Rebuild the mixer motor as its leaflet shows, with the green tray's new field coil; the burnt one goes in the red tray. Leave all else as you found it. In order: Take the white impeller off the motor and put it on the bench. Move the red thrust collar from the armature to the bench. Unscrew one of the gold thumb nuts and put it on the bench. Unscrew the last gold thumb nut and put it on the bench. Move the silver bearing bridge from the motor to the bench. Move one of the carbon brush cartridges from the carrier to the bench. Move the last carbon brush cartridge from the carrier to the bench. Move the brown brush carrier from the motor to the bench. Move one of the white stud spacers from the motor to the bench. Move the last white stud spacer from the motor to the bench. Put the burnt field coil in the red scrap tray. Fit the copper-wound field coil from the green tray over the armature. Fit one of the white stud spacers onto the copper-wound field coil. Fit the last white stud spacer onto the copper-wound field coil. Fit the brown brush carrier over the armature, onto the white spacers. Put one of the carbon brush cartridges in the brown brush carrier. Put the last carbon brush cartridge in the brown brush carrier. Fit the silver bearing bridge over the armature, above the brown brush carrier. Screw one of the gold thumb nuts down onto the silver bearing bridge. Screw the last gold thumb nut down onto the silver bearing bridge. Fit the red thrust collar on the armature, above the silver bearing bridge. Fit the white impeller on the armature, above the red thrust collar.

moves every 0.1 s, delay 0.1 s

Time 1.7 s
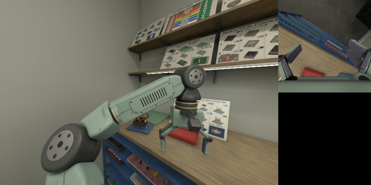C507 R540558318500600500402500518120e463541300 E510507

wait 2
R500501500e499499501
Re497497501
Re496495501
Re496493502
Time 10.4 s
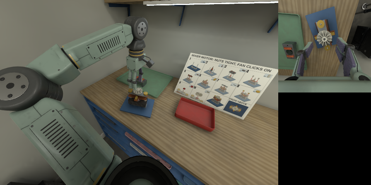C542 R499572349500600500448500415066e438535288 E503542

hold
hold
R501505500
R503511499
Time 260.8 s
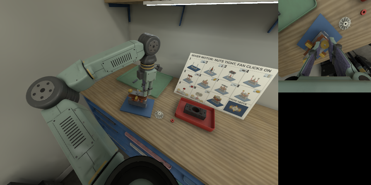C542 R512584345500600500535500406022e439547298 E503542

R500500499500560500500e500502501
R500500499500559500500e500500500
R500500499500560500500e501499500
R500500499500559500500e500502501
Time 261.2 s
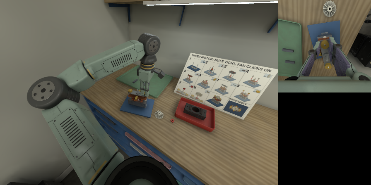C542 R512584345500600500448500415022e439548299 E503542

R500500499500561500500e501499500
R500500499500561500500e500498499
R500500499500560500500e500498499
R500500500500561500500e500506503
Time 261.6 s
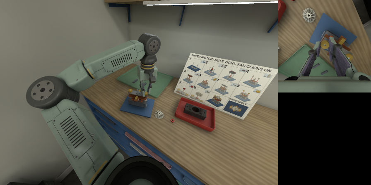C542 R512584345500600500401500486022e439547298 E503542

R500500500500561500500e500504502
R500500500500556500500e500506503
R500500500500534500500
R500500500500514500500
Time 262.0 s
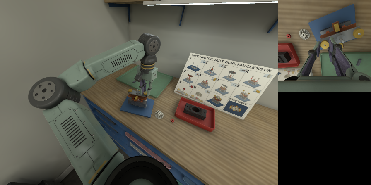C542 R512584345500600500426500567022e439549299 E503542

hold
hold
R500500500500475500514
R500500500500450500509
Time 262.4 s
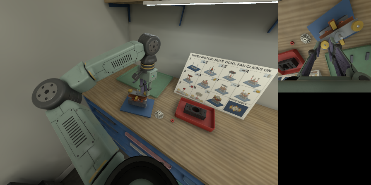C542 R512584345500600500434500575022e439550300 E503542

R500500500500441500500e501473486
R500499500500440500500
R500499500500440500500e502484491
R500500500500440500500e500495496
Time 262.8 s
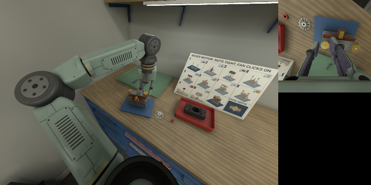C542 R512584345500600500400500504031e439540295 E503542

R500500501500439500500e499499499
R499500501500440500500e499500500
R500500500501439500500e499500499
R500500500501441500500e499501499
